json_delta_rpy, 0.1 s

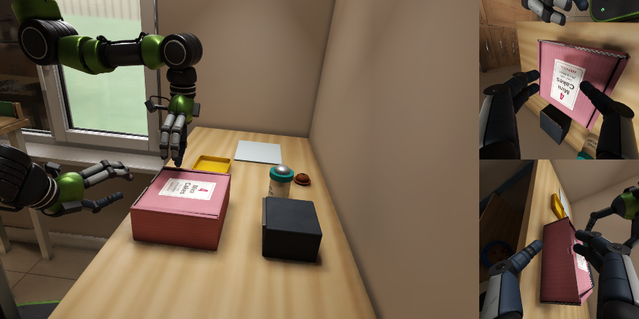R 355 -42 80, 72 66 -22, 36 -9 93, 48, tips 0 -34 146, 12 33 147, -12 29 146. L 475 -29 146, -13 -59 -80, 17 78 -60, 62, tips 0 41 146, 12 -38 147, -12 -38 147. Base. Camera 511 -622 418, 17 89 -42, 98 -15 8

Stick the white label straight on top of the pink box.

{"right": {"position": {"x": -8.9, "y": -7.9, "z": 13.1}, "grip": 0.55}, "left": {"position": {"x": 4.0, "y": 22.9, "z": 2.1}, "grip": 0.55}}
